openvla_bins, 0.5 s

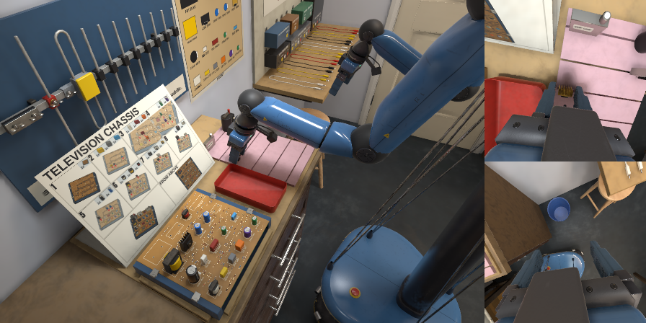R 371 -288 1133, -18 57 80, 64 -55 53, 94. L -17 -21 981, -19 62 76, 47 -62 62, 38. Base. Camera 707, -4 -72 -69

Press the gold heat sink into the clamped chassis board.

128 128 128 128 128 128 255 129 129 130 128 128 128 0 128 128 128
